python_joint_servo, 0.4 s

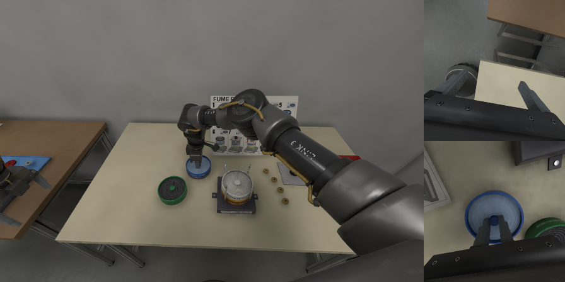R joints 88 -6 -128 49 -58 22 -102, 628 -75 891, 0 0 -100, -96 27 0, 19. L joints 109 57 -122 96 -73 8 21, 501 470 1012, 0 0 -100, 96 -28 0, 110. Torso joints 819. Base. Camera 130 -19 1519, 70 -17 -69, -24 -97 0
right.servo_j([1.537, -0.096, -2.237, 0.859, -1.017, 0.390, -1.788])
right.gripper.move(0.019)
left.servo_j([1.894, 0.990, -2.131, 1.670, -1.268, 0.143, 0.366])
left.gripper.move(0.110)
torso.move(0.819)
base.move(0.000, 0.000, 0.000)

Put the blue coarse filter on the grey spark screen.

right.servo_j([1.528, -0.101, -2.242, 0.846, -1.012, 0.391, -1.791])
right.gripper.move(0.036)
